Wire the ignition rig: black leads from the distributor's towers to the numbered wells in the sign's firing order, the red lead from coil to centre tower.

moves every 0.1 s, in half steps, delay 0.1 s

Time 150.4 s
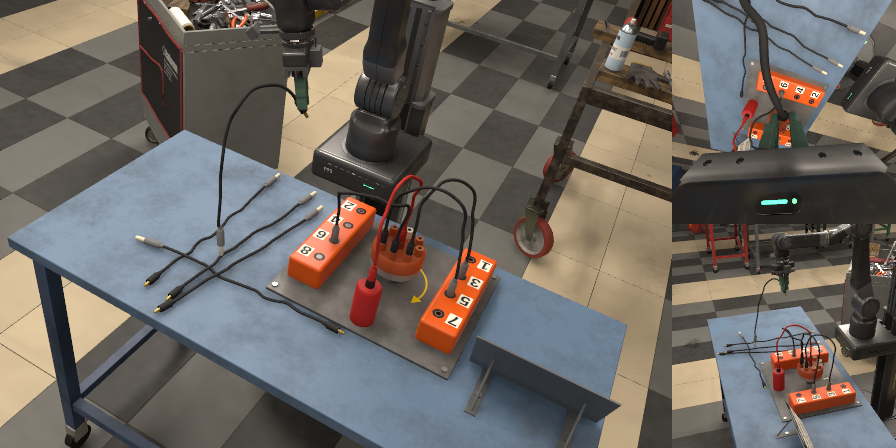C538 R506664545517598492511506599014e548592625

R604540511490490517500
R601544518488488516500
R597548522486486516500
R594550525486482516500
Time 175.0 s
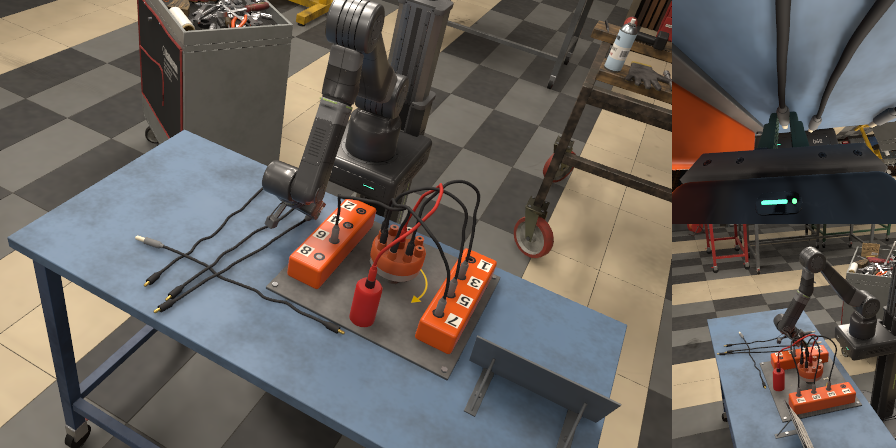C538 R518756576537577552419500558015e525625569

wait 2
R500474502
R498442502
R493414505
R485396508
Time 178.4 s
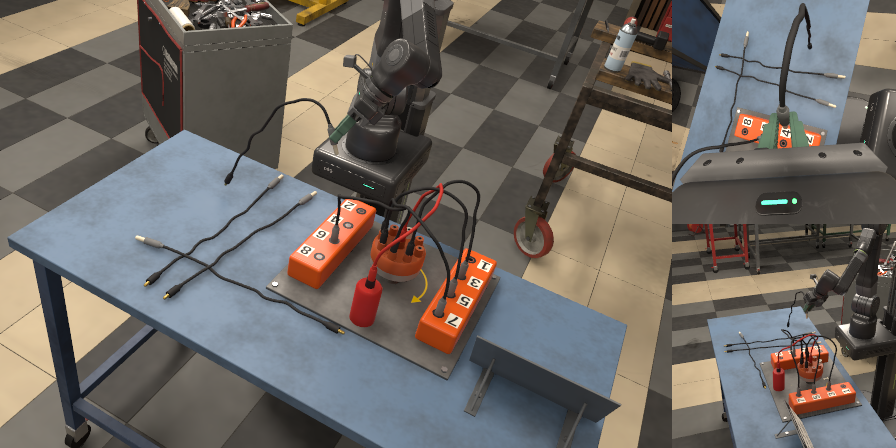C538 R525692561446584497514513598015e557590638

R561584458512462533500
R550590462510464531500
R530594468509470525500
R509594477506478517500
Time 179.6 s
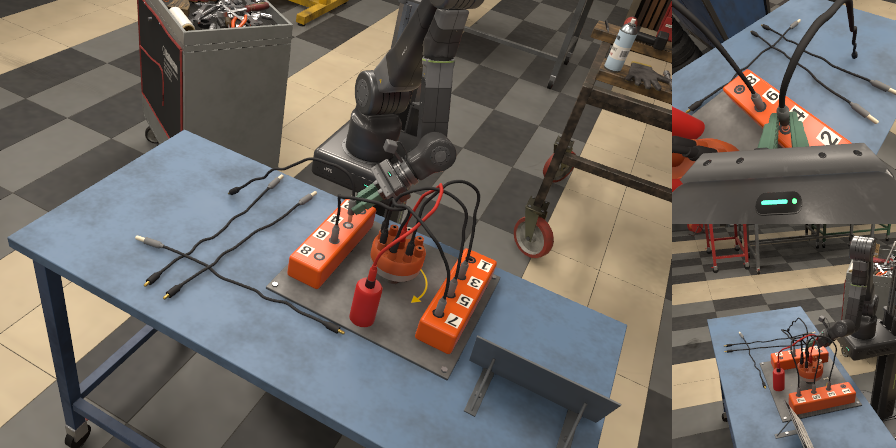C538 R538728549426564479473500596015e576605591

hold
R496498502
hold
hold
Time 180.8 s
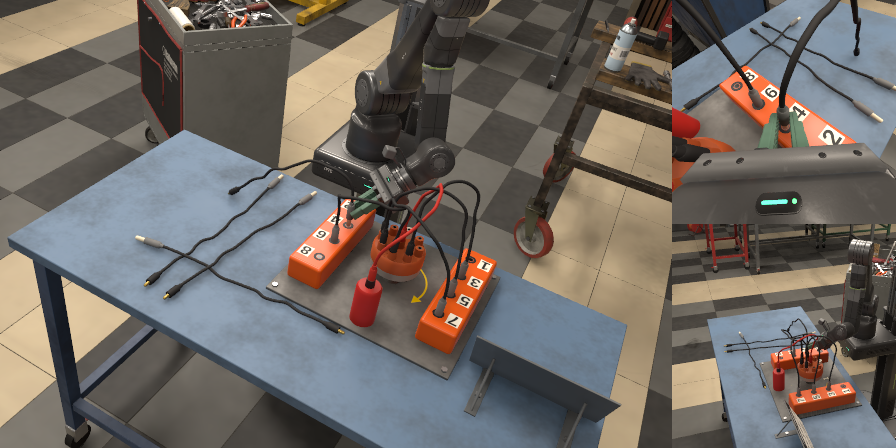C538 R538732549425563480473499596015e577608587

hold
R498500502502498500500
hold
R498500502500500500500
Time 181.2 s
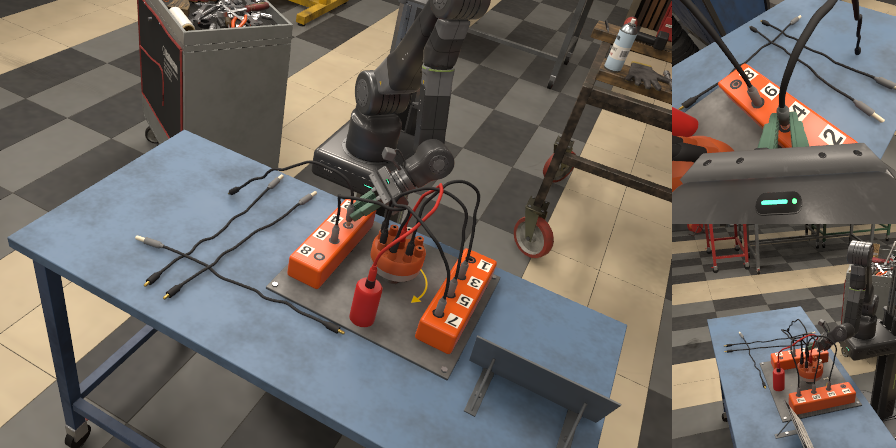C538 R538733549425563479472499596015e577609585

hold
hold
R498508502
R498518502
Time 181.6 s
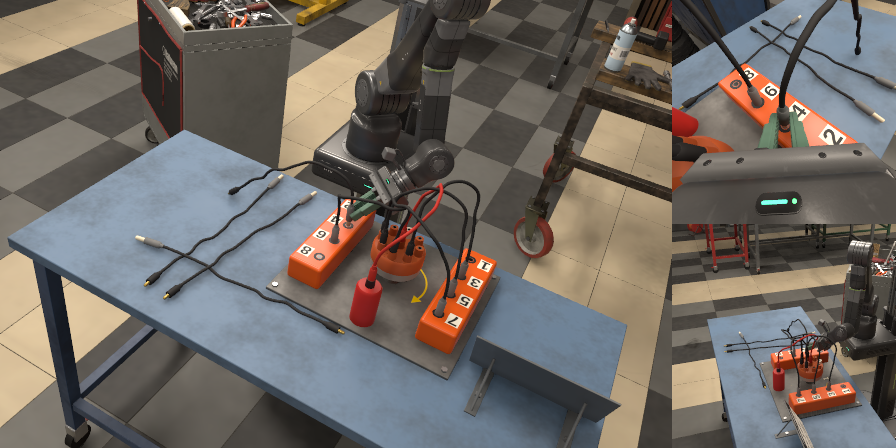C538 R538733549425563479473499596015e577609585

R498524502
R498524502
R498524502
R498526500
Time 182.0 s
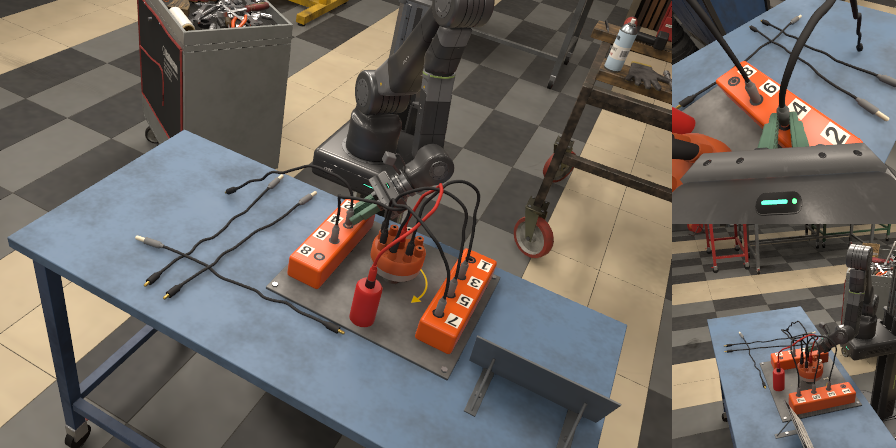C538 R538736549424562479472499596015e579612581

R498520500
R498520500
hold
hold
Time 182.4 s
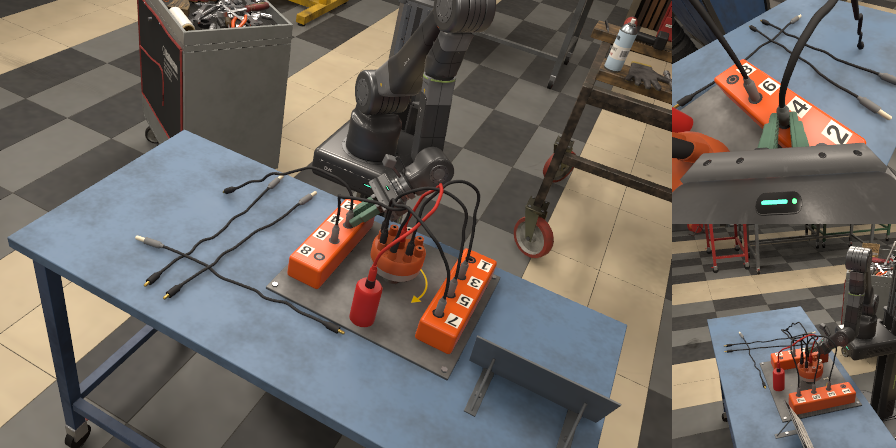C538 R538737549423561479473500596015e580613579

R498512500
R498504500503500494510
R498502500503500494500
hold
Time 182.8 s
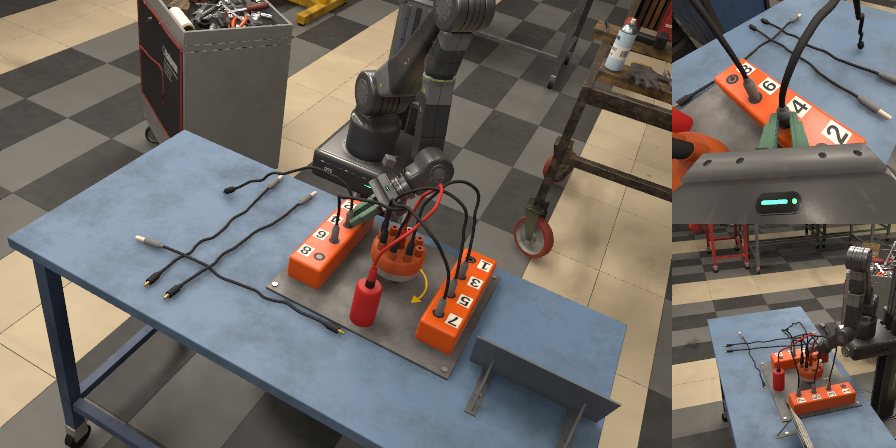C538 R538737549424561479473499596015e580613580

hold
hold
hold
R498500502
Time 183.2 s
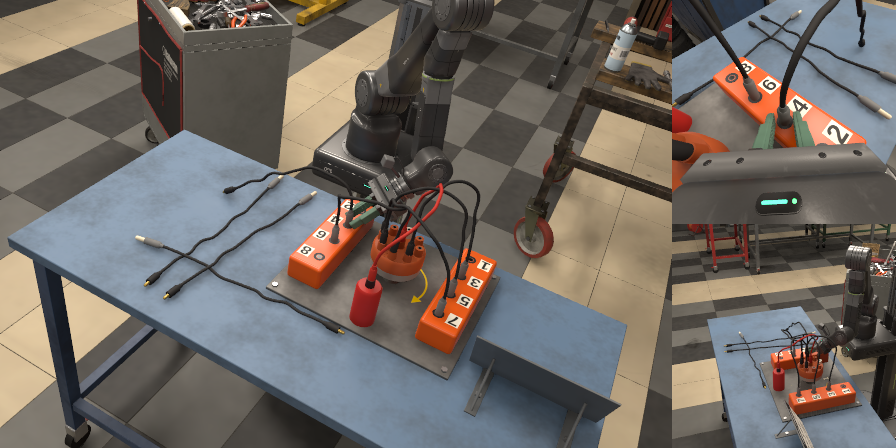C538 R538738548425563480473499596025e579613580

hold
hold
R519482506
R540462511
R559442519504496500500
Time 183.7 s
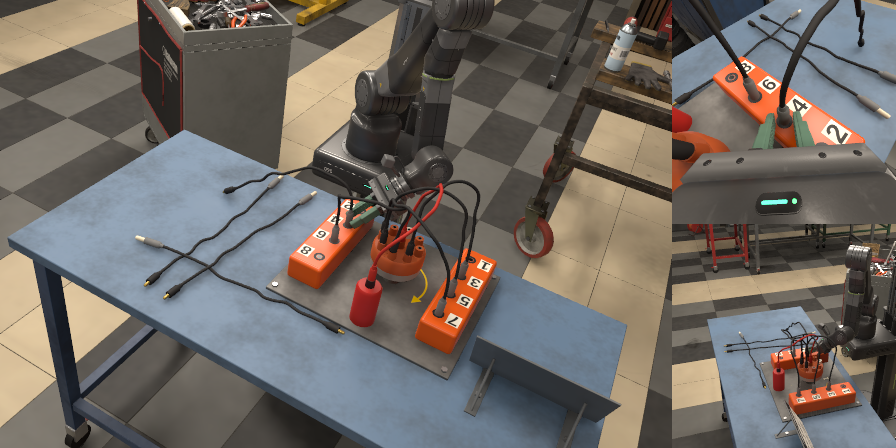C538 R539736549425563480473499596025e580611582

R564432526514490498508
R548432532528478497500
R524438533542466495513
R494450531547462490500
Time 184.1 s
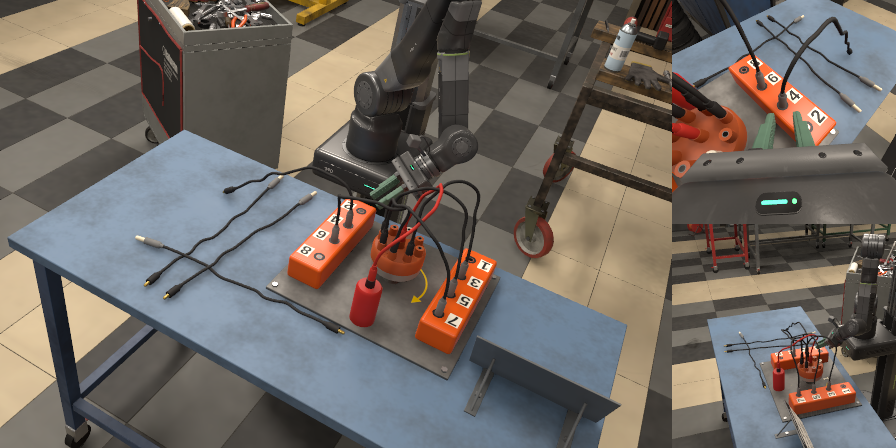C538 R552723554428566480464489593025e582601602

R473460529549462488500
R455468528549462488500
R445474525547462486500
R432480522543462487500
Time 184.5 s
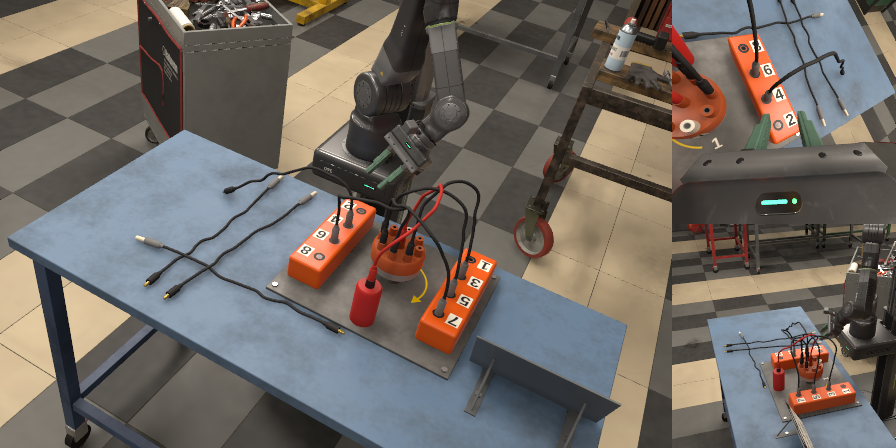C538 R548713561439578487438463569038e569593619

R426486523541462487500
R420492524539460487500
R416494524537460487500
R415496527535460488500
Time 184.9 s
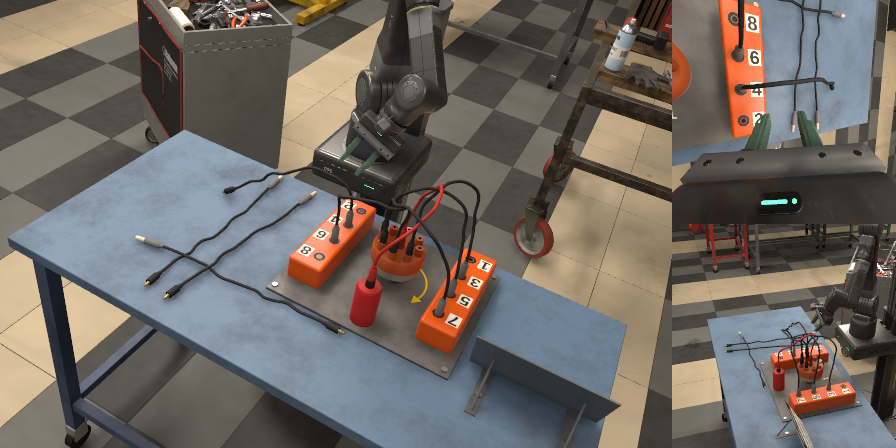C538 R532710565451587497418455534038e560591628

R415498527533458488500
R414502525533456488500
R416506522533454488500
R418514520533452486500
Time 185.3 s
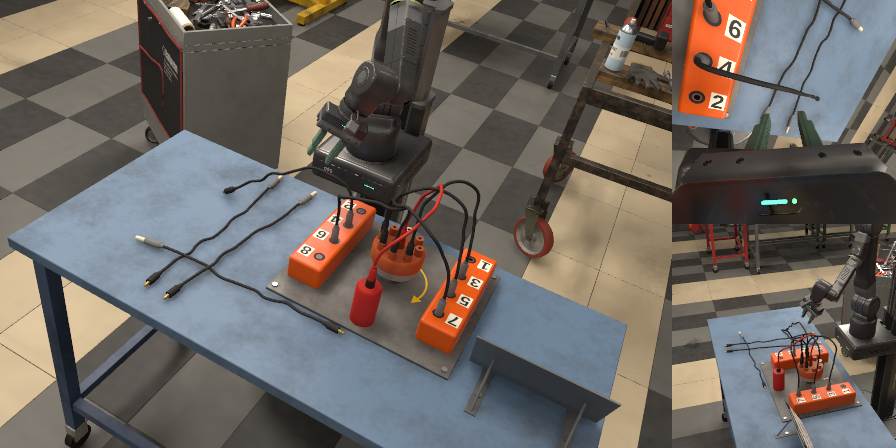C538 R513709571460591505408460496038e556591629

R420520518533450486500
R421528514532448484500
R421534512532446482500
R421544514530446478500
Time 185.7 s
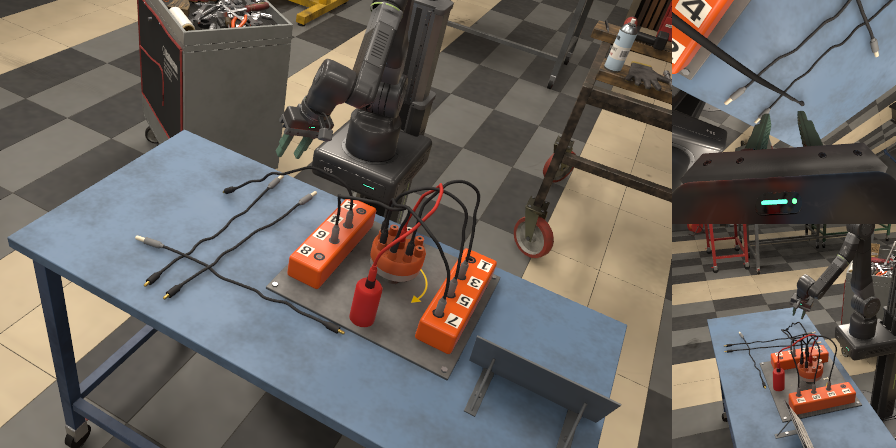C538 R496714575468594513414477454038e549593620

R421552516527448476500
R424560521525450477500
R427564525523450477500
R435570530519456477500
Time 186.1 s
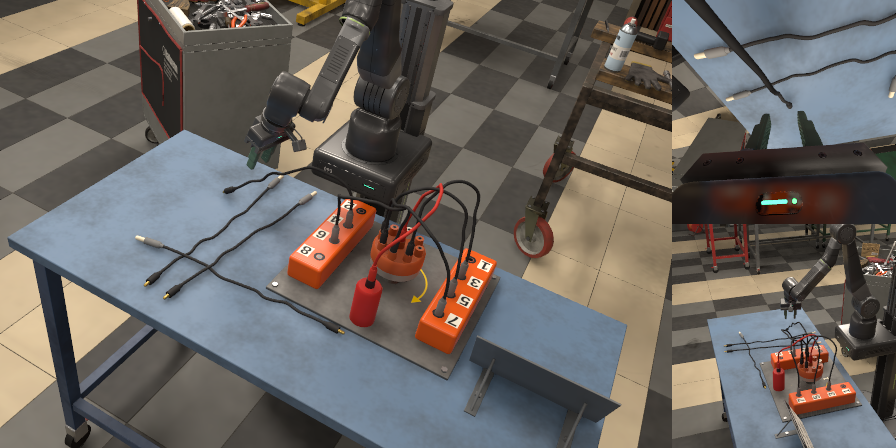C538 R478725578478595522437504422038e534599606

R446570533514466480500
R465562528508478487500
R482548520503488494500
R493526511500494500500
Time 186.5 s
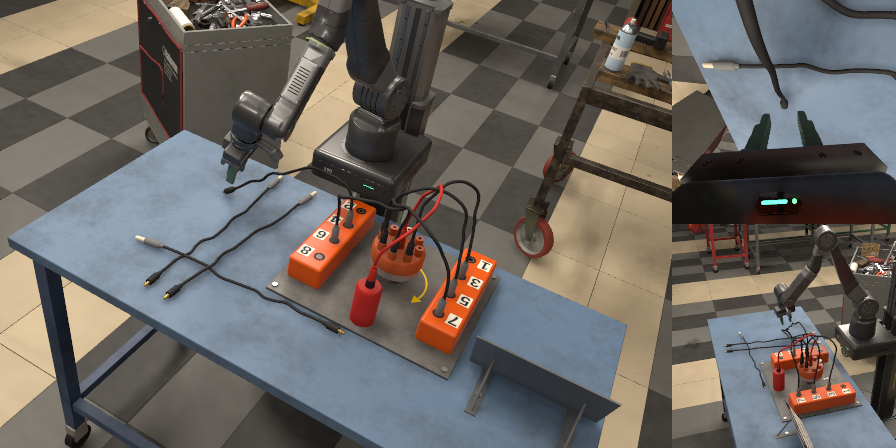C538 R466740584486595528461521410038e518608596

hold
hold
R502498500500500500500
hold
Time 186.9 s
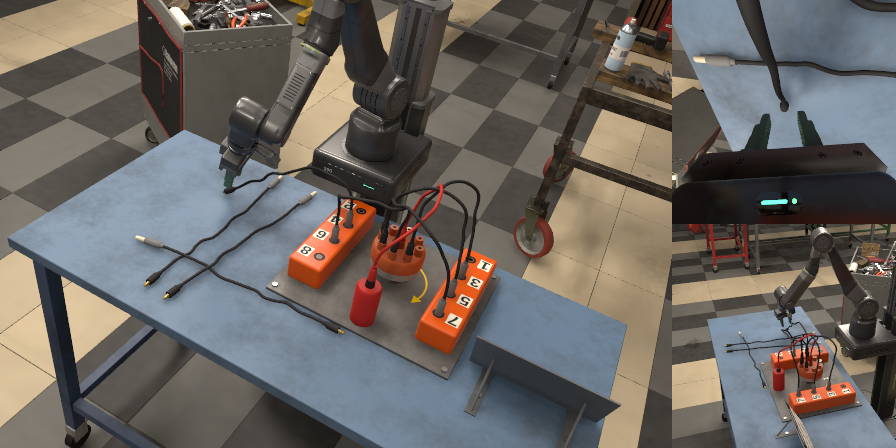C538 R465743585485595528464521409038e516610595

hold
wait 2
R504498501
hold
R504500501
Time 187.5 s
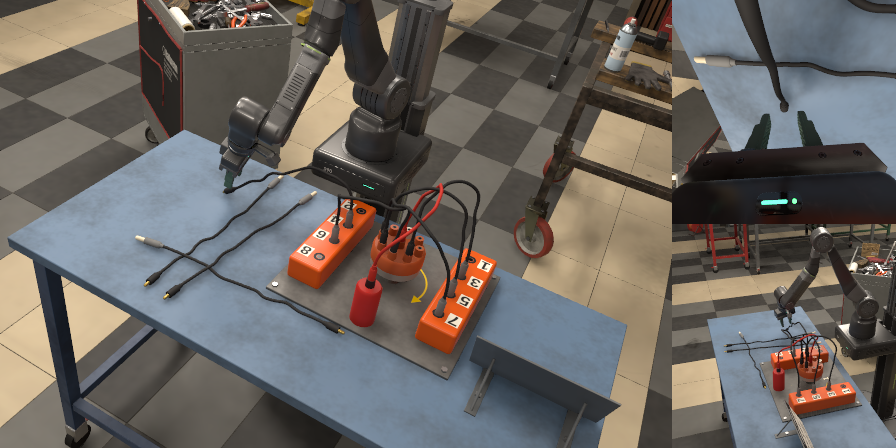C538 R465743585485595528464521409038e516610595

hold
hold
hold
R497516506500504502495
R493534511500506504490
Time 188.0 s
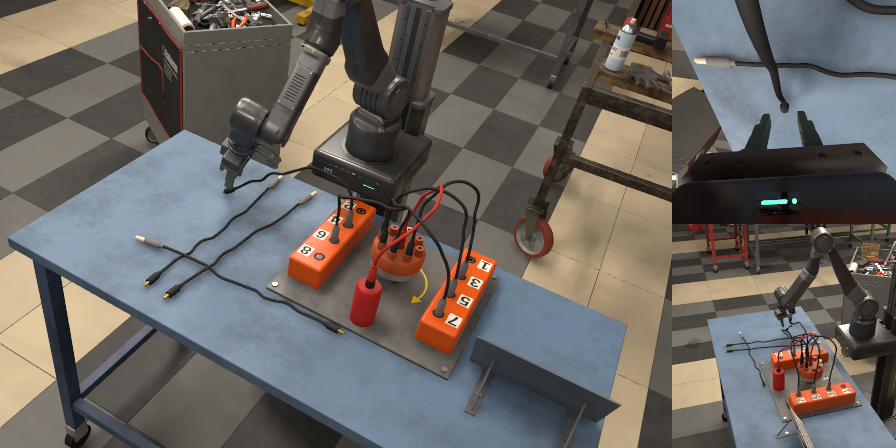C538 R465743585485595528464521409038e516610595

R494540513500506504500
R494538513500504502500
R495530511
R499520508498502500500
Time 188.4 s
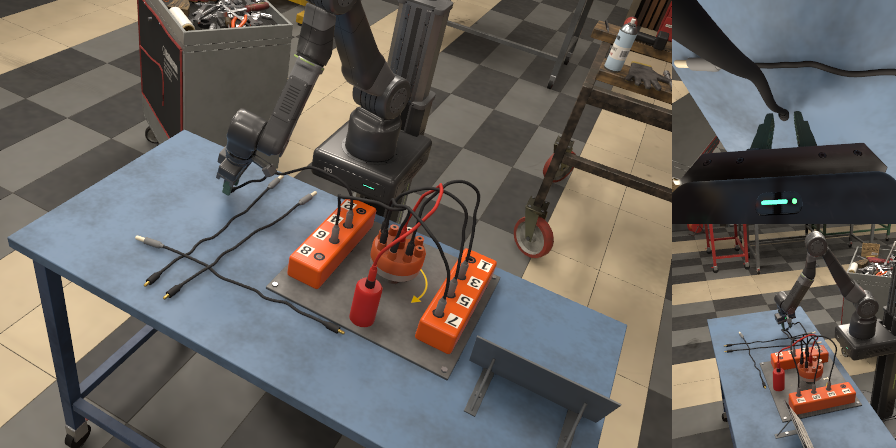C538 R464752588485594529460521411028e510615591

R501508506
R500504504500500502472
hold
hold
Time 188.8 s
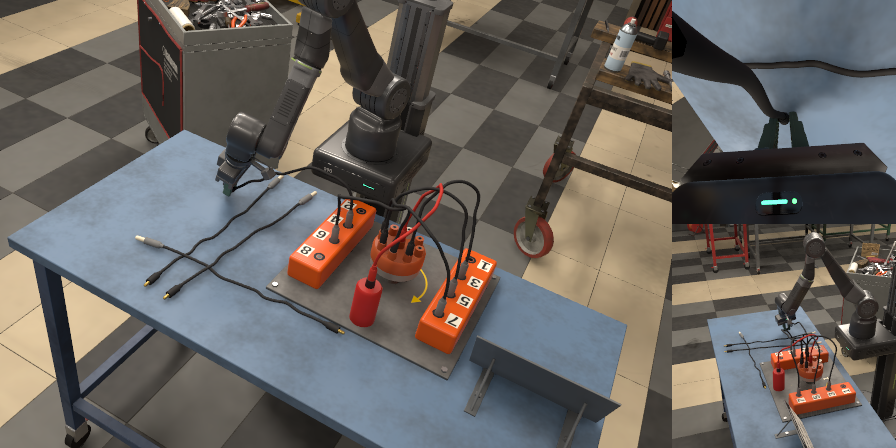C538 R463754589484594529459520411014e508617590

hold
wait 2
R502474500
R504446500
R514420498496506502500
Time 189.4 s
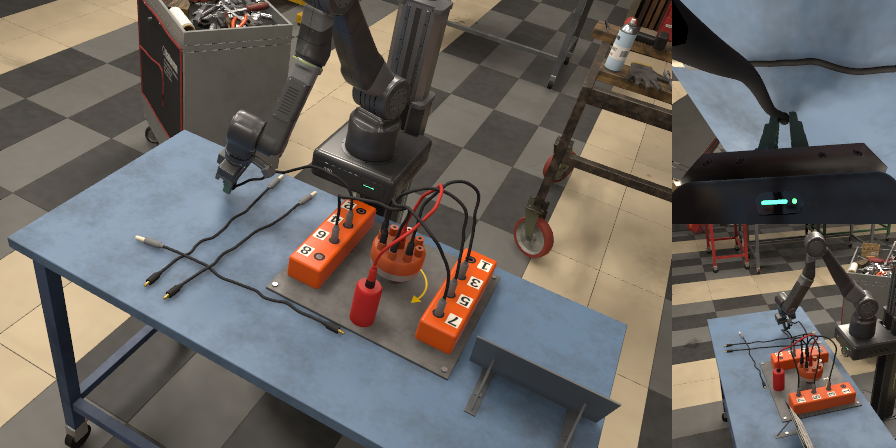C538 R463751588484594529459520411014e510615591

R530408494495514505500
R555408487491522507500
R578420480487530510500
R594434476483534512500
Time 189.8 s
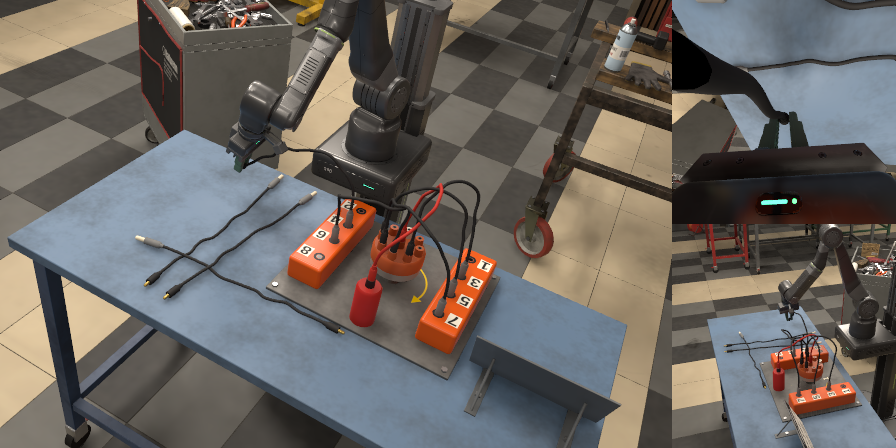C538 R472732586483595525447513416014e524603602

R601446473479534513500
R606456477477534511500
R609464483477536511500
R610470490475536509500
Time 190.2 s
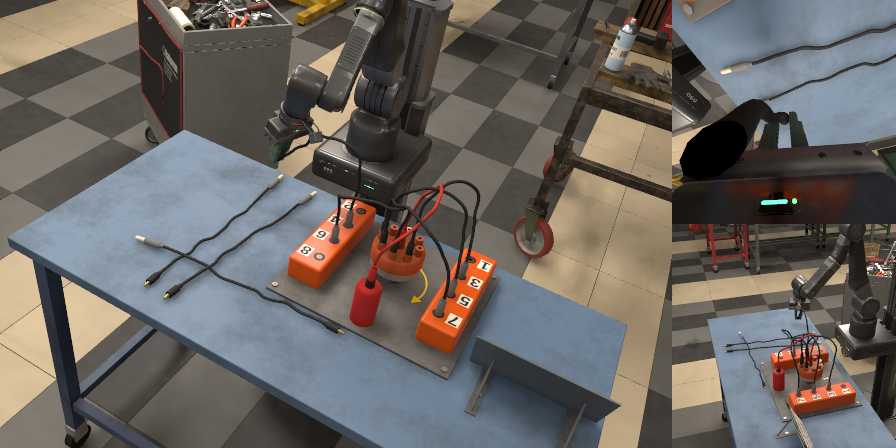C538 R494720581479597515427495432014e543594616

R610476494472536505500
R608480497472538503500
R606484497472538501500
R602488493472534499500
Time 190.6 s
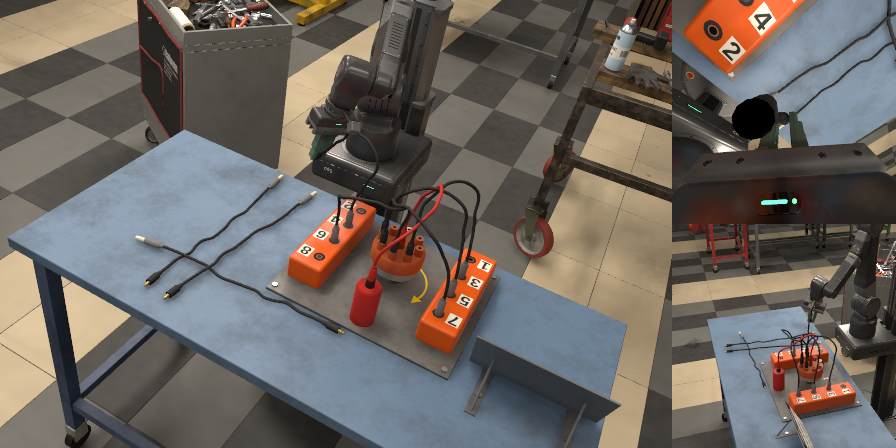C538 R518715580476597502412479458014e555590634

R599490488473532497500
R598490478473528497500
R599490470473526497500
R600490463475522497500
